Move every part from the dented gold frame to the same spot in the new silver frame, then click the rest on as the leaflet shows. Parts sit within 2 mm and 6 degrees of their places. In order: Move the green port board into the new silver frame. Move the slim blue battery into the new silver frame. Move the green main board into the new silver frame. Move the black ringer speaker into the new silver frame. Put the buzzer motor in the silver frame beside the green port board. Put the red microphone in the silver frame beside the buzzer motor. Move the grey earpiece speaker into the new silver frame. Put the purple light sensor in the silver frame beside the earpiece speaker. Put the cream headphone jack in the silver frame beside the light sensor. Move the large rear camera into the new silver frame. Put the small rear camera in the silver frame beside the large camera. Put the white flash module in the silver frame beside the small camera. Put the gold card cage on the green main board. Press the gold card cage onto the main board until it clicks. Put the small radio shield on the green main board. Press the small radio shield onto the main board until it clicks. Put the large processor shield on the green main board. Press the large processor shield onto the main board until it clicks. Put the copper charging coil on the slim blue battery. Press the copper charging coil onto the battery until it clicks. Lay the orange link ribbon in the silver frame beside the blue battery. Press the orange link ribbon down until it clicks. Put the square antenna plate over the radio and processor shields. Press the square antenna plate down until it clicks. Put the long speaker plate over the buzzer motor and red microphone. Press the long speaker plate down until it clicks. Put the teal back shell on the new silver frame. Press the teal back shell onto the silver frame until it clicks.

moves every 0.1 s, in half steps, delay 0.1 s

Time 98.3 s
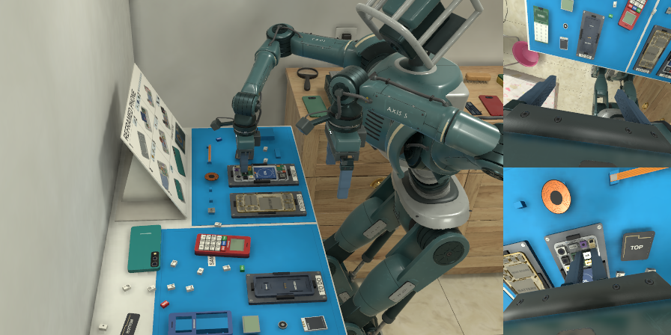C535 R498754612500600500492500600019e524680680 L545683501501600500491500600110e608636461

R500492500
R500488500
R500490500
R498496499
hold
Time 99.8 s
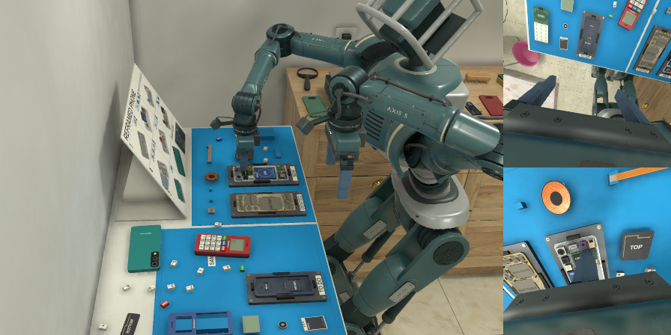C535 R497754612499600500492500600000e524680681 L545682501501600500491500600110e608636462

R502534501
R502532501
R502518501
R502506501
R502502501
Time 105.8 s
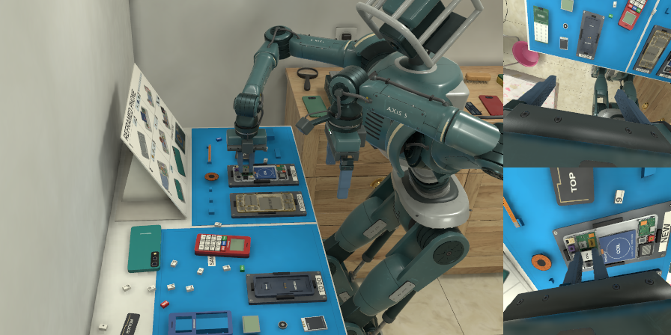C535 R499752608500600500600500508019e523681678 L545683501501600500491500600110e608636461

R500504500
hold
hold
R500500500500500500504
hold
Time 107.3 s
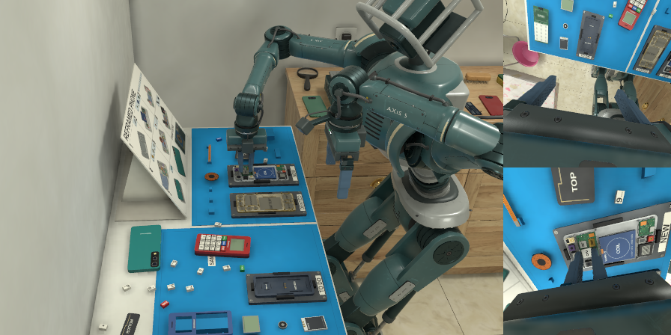C535 R499752608500600500600500509012e523681678 L545683501501600500491500600110e608636461

hold
R500502500
R500506500
R500514500
R500526500
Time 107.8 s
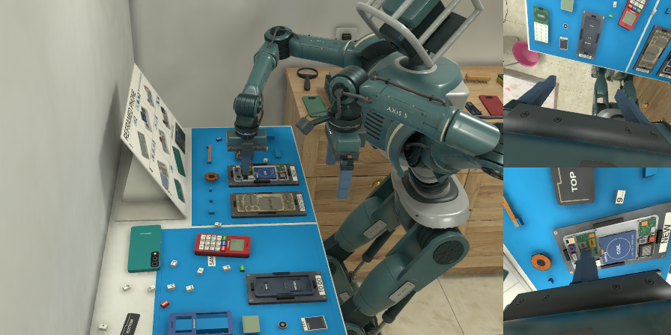C535 R499753608500600500600500509000e523681678 L545683501501600500491500600110e608636461

R500534500
R501534503
R501532503
R501518503e500500500
R501504503
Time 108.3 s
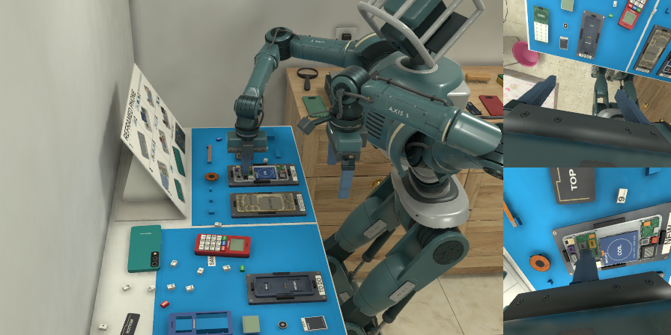C535 R499754608499600500600501509000e523682677 L546683501501600500491500600110e608636461

R501502503
hold
hold
hold
R500492500
R496482500
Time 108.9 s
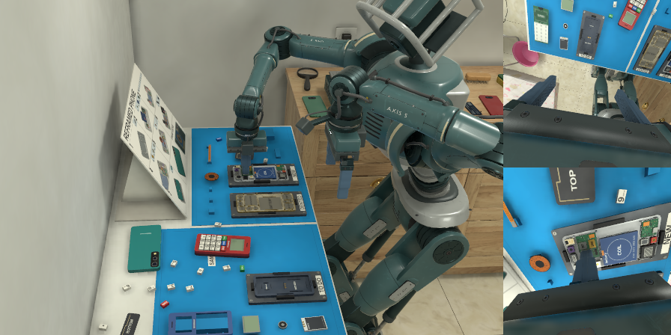C535 R499754608500600500600500509000e523681677 L545683501501600500491500600110e608636461

R474480498
R451488494500500500540
R420502489500500500540
R400512488500502500540
R411516489500502500538
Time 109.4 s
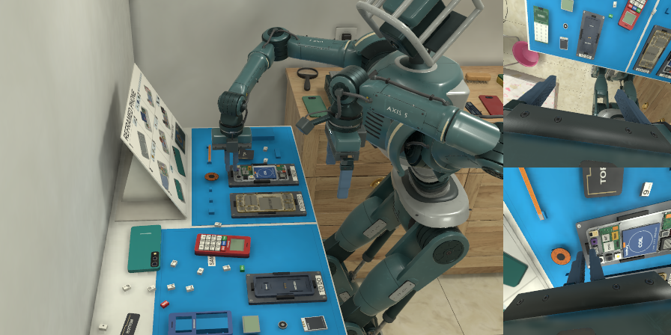C535 R486751606500600500600500509015e520680673 L545682501501600500491500600110e608636461

R436512493
R466506496
R488502498
hold
hold
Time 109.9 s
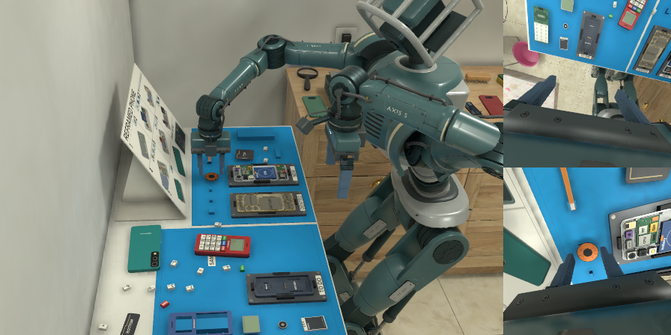C535 R474753604500600500600500508048e517683664 L545683501501600500491500600110e608636461

hold
R500510500
R501516498
R501516498
R501510498
hold
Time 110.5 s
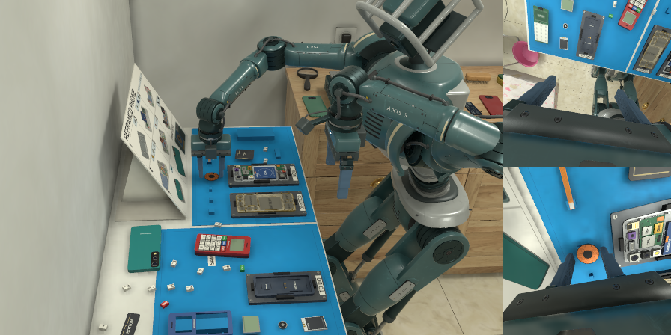C535 R474756604500600500600500508048e517684664 L545683501501600500491500600110e608636461

hold
hold
R500500500500500500491
hold
hold
hold
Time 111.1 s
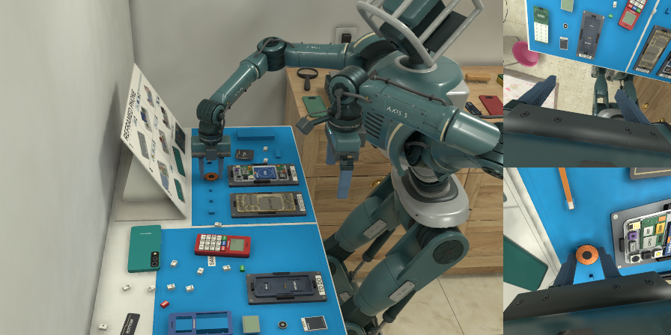C535 R474756604500600500600500508041e517684664 L545683501501600500491500600110e608636461

R500498500
R500494500
R500486500
R500480500
R514480503
R538484504
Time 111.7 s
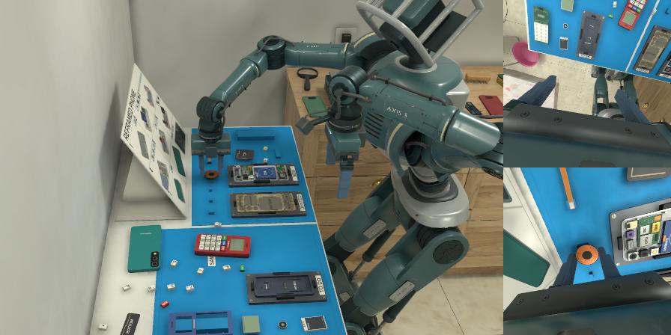C535 R474754604500600500600500508041e517683664 L545683501501600500491500600110e608636461

R569490507
R597496509e520486551
R615500509e520488547
R621502510
R608504510
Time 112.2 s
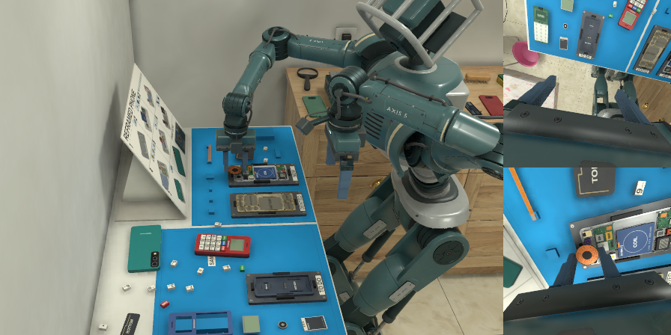C535 R495751606499600500600501508041e521680675 L545683501501600500491500600110e608636461

R583504510
R552502505
R521502502
R504502500
hold
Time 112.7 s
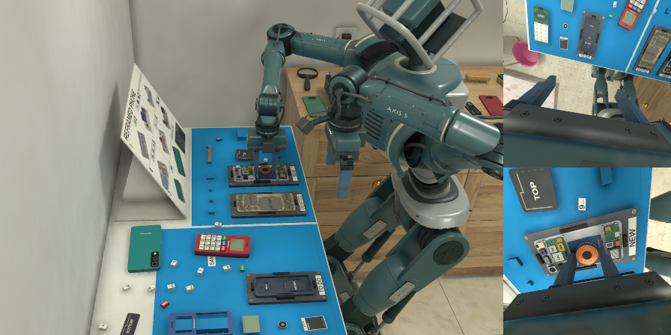C535 R514752608500600500600500508041e525680681 L545683501501600500491500600110e608636461

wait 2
R500502500
R501506498
R501508498
R500506500
hold
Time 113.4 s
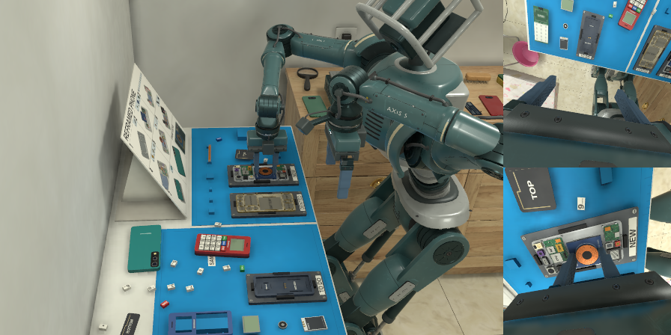C535 R514753608500600500600500508041e524681681 L545683501501600500491500600110e608636461

hold
hold
R500500500500500500507
hold
hold
hold
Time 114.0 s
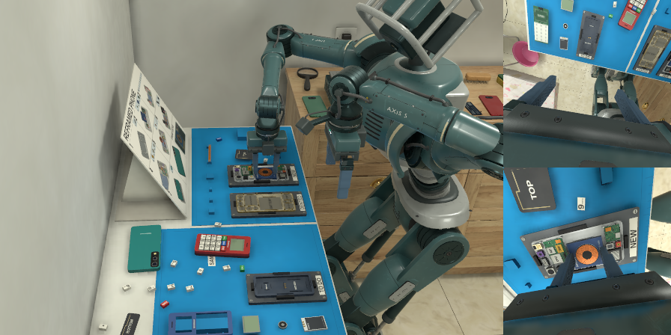C535 R514753608500600500600500508048e524681681 L545683501501600500491500600110e608636461

R500498500
R500492500
R500490500
R499494502
hold
hold
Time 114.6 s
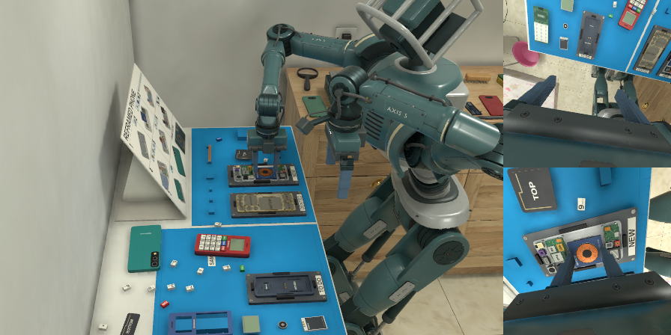C535 R514752608500600500600500508048e525680681 L545683501501600500491500600110e608636461

R500500500500500500468
hold
hold
hold
hold
